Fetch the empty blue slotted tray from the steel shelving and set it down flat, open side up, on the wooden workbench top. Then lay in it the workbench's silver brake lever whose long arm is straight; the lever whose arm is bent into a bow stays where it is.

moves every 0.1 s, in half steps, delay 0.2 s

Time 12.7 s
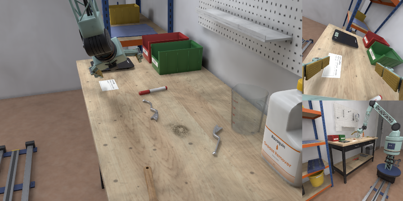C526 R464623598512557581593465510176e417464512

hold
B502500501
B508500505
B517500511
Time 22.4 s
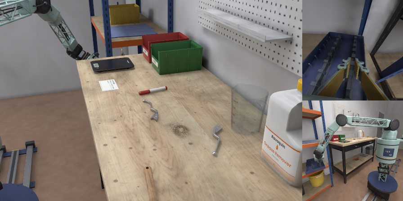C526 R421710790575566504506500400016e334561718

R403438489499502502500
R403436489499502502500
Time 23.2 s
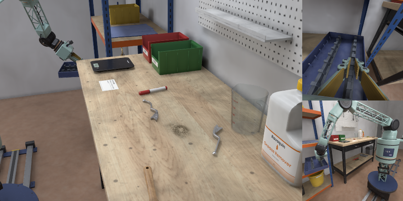C526 R383688785575566507509500400016e307529718

R408434478
R412430473
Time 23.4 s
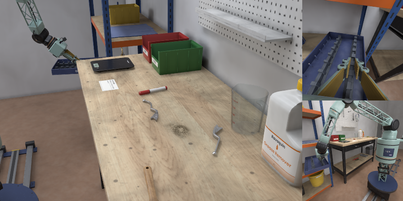C526 R373681783574567506509499400016e300522717

R418424466502506501500
R425424458501508502500
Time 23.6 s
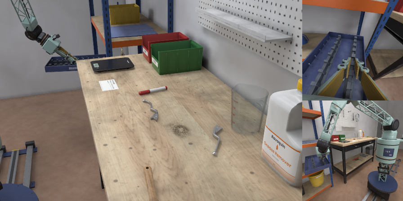C526 R363675780575566506509499400016e293515715

R433422450502512501500
R444418442502514501500
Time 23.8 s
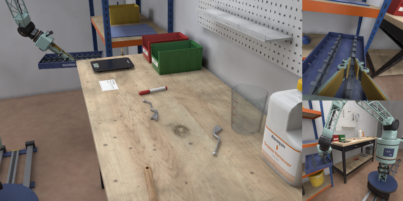C526 R353666775574567505507499400016e287507711

R456416436500516500500
R466416430500518500500
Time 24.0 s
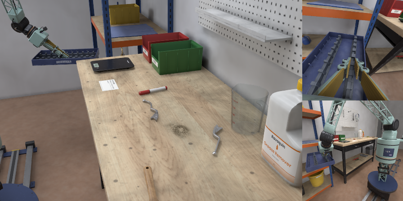C526 R347658768574567502503500400016e283499707

R475418426502520499500
R485418421501522498500
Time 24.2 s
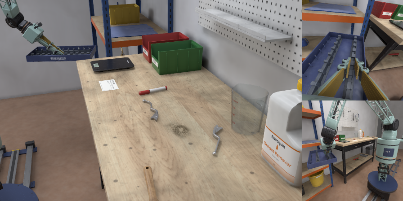C526 R344652763574567498499499400016e281491703

R494418417501524498500
R501420415501524498500
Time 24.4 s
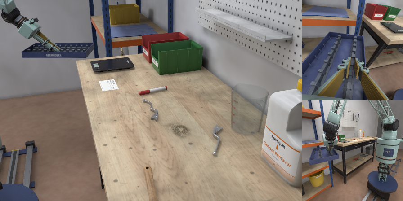C526 R341644755574567494492500400016e279484698

R508424415501524498500
R514426415501526498500
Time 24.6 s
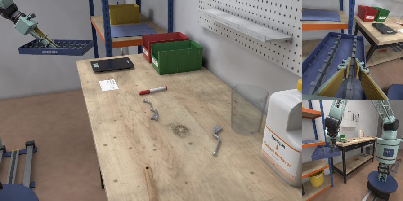C526 R341634744573567486481499402016e280477692

R521426412501528498500
R525428413501526498500
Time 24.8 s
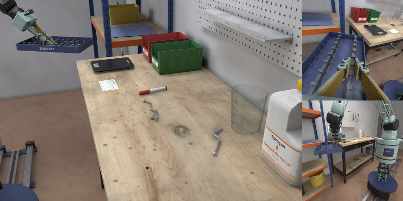C526 R343627734571567479473499404016e282471687

R529430413501526498500
R530434415501526496500
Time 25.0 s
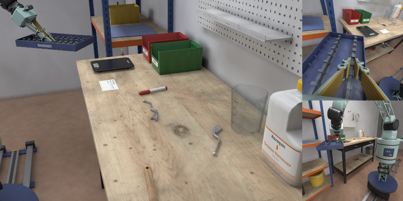C526 R345619725569567473464499407016e285465681

R531438419501526496500
R528444429501522496500
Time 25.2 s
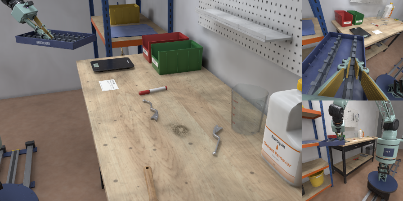C526 R348614718566568468458499409016e288459676

R524456446501516496500
R515470463501510496500
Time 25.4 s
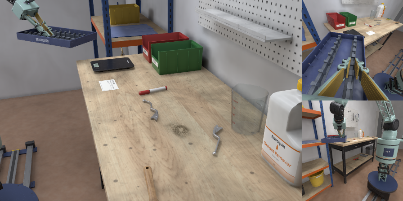C526 R351609710563568462449499414016e292455671

R507482483499506496500
hold
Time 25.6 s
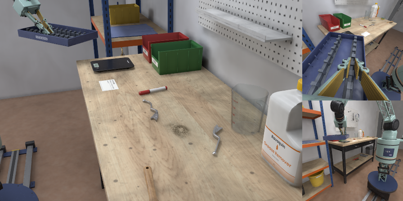C526 R353605704561568459445499417016e293453668

hold
hold
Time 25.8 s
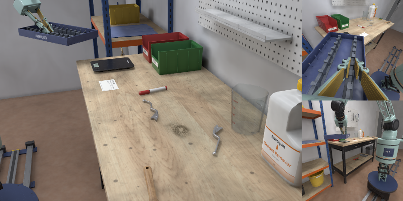C526 R354604703561567457444498417016e294453668

hold
R500494500505500497500
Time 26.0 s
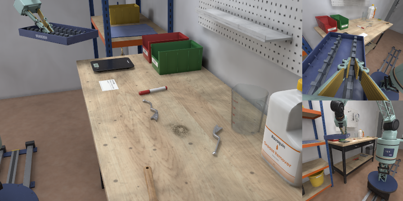C526 R354604703561567457444498417016e293454669

B499501497
B495503488
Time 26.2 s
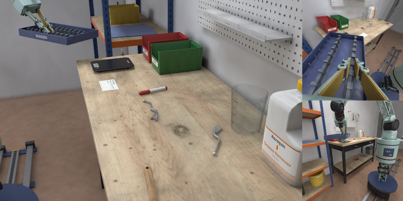C526 R354604703561567457444499417016e293453668

B491505474
B486507460
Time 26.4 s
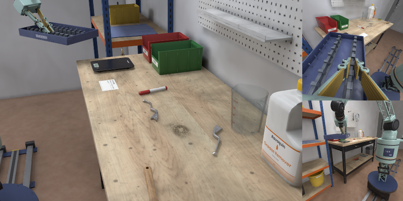C526 R356604702561567457443500418016e295453667

B481508448
B477510439
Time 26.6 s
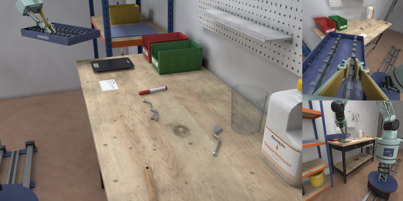C526 R364604694558567453438499421016e302453664

B474510431
B472509427
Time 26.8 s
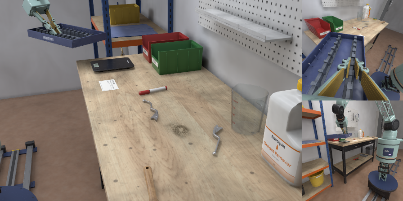C526 R375604686555567450433499426016e313453657

R500498500 B470508424
B470506425
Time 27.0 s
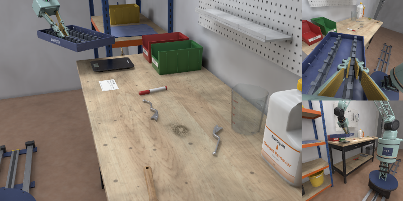C526 R394604665547567443424499435016e326453647

B471504428
B474502434
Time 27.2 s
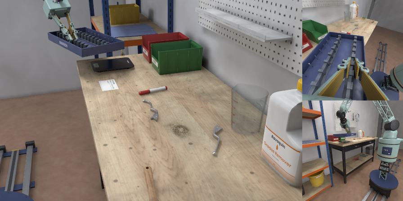C526 R409604646541567438417499445016e339453636

R499496504502498494500 B477501442
R497496503 B481500453
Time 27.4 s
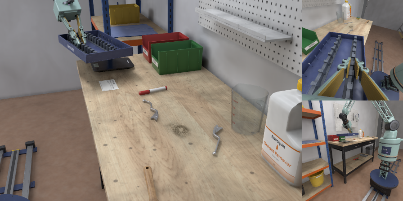C526 R420604628534567434411499453016e351453625

B486499465
B492499478
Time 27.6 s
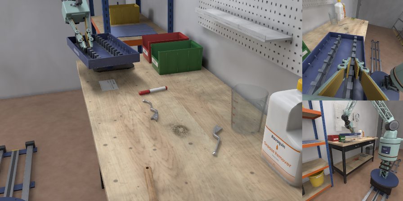C526 R428604614529568432408500460016e358453616

hold
hold
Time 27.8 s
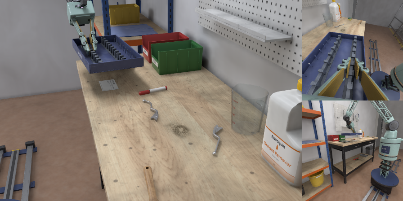C526 R431604608527568432407500463016e362453612

hold
hold
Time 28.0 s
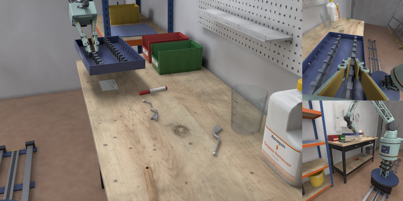C526 R432604607527567431407500463016e362453612

hold
R513496475
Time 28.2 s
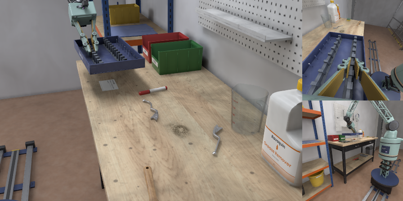C526 R432604608528567431407500463016e362453612

R530496446501502496500
R544498419501504496500
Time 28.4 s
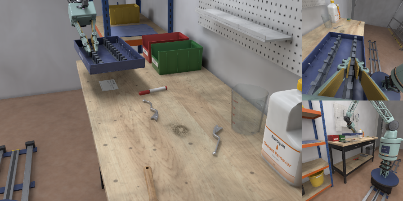C526 R433604606528567431407500463016e362453611

R551498408501506498500
R558500404501506496500
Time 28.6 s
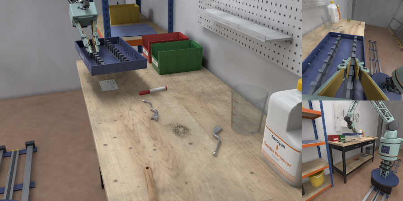C526 R436604600527567431407500464016e366452607

R564500406
R569500411499504496500
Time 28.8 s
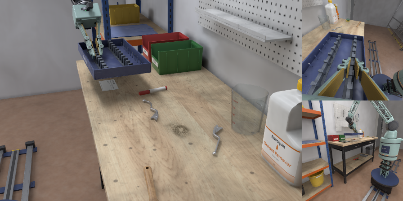C526 R442605590525568431406499466016e371451601

R572500416
R580504423499504496500
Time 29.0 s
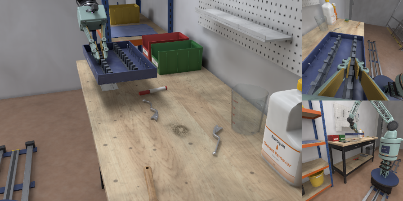C526 R451605577524568430405500467016e376452595

R587506429498502493500
R592508439498502493500
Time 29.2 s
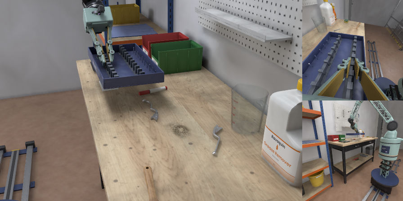C526 R457606570522568430405499469016e382453590

R600510449500502494500
R606512464
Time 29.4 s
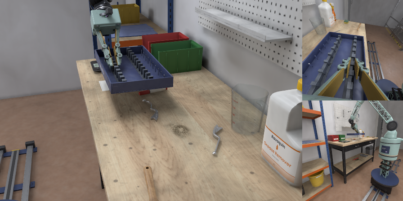C526 R469608561520568429404499471016e388457586

R610514477500500492500
R611516496
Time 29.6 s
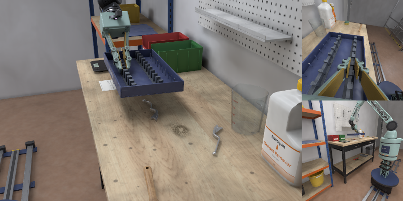C526 R477609558519568429404498472016e396461583

R613518513498496491500
R611518525
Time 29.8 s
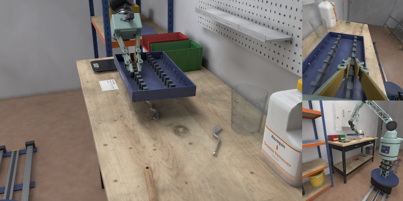C526 R492612556518568429403498474016e403468583

R609520533
R608520537
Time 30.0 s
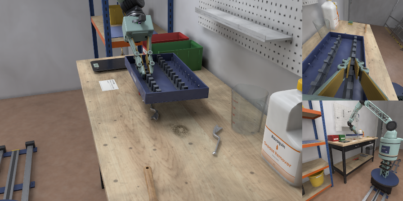C526 R500613557517568429403498474016e410475584

R609518541
R609520541
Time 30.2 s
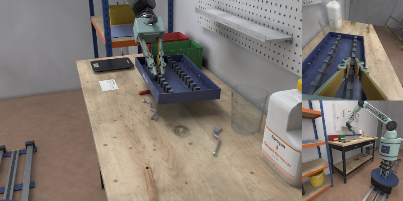C526 R512616561517568429403498474016e416484586

R606522538
R591534532
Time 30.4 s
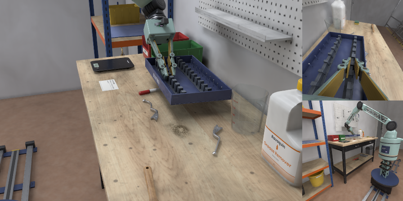C526 R523618565517568429403498475016e422494588

R573544527
R547552518
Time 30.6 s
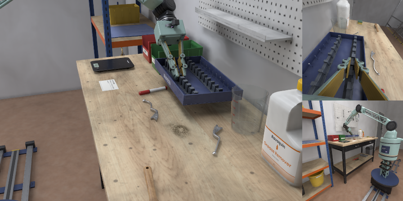C526 R536623569517568429403498475016e428504590

R525552513
R510546507
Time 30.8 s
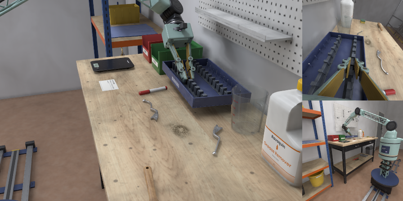C526 R541627571518567428403499474016e431512592

R503536505
R499518504
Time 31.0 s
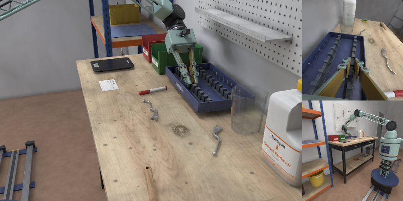C526 R542633571520567428404500473016e433516593

hold
R499506504
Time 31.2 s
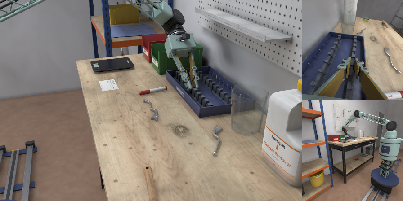C526 R543636571521566428404501472016e433517593

hold
R499508502501500502526
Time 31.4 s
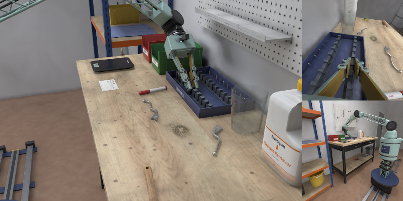C526 R543636571522566428404501472016e433517593

hold
hold
hold
